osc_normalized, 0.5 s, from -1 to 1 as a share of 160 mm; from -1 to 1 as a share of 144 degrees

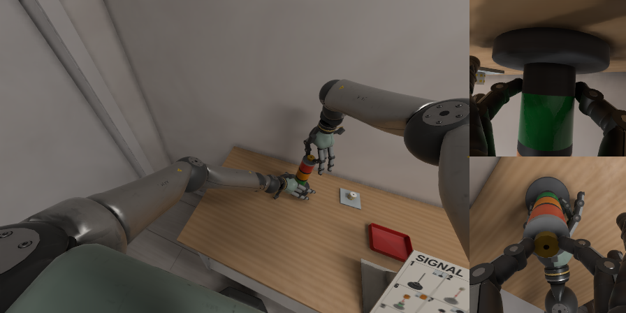R 706 -127 234, 1 0 -100, -75 -66 -1, 23, tips 0 -23 145, 23 79 144, 0 18 146, -23 77 145. L 701 -121 43, 60 -58 -55, 69 72 0, 51, tips 0 36 145, 23 -78 145, 0 -33 147, -23 -78 145. Base. Camera 134 25 777, 64 21 -74, 31 -95 0

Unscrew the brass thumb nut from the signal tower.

[0.008, 0.018, 0.000, -0.006, 0.001, 0.434, 0.87, 0.000, -0.014, 0.010, 0.000, 0.000, 0.000, 0.000, 0.017, 0.012, 0.000, 0.000, 0.000, 0.000, 0.000, 0.000, 0.000, 0.000, 0.000, 0.43, 0.000, 0.000, 0.000, 0.000, 0.000, 0.000, 0.000, 0.000, 0.000, 0.000, 0.000, 0.000, 0.000, 0.000, 0.000]
